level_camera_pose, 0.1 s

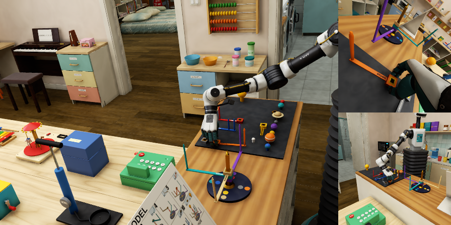R 117 870 1295, 9 100 -3, -32 0 -95, 26, tips 15 26 124, 24 67 125, 7 67 125, -10 40 63, -21 39 57. Base. Camera 894, -6 46 88, 99 13 0
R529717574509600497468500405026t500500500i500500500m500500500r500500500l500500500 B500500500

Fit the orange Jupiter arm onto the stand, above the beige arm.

R529715574509600497468500405011t503529489i498484495m499485494r500500497l501500498
